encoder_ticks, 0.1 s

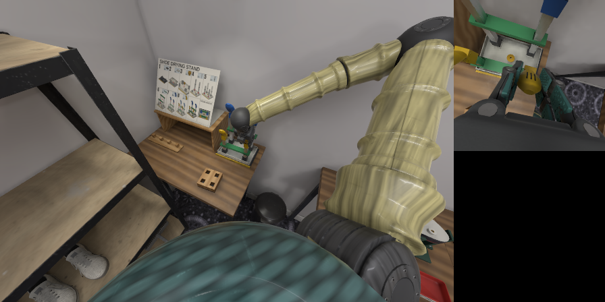R joints 134 55 31 133 69 74 127, 597 -362 203, 29 -36 -89, -79 -62 -1, 35. Torso joints 706. Base. Head -25 48. Camera 122 -33 753, 61 -28 -74, -41 -91 0
3573,2679,2404,3565,2828,2890,3489,35,706,0,0,2048,1769,2595

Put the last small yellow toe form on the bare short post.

3573,2680,2403,3566,2827,2890,3489,54,706,0,0,2048,1770,2595
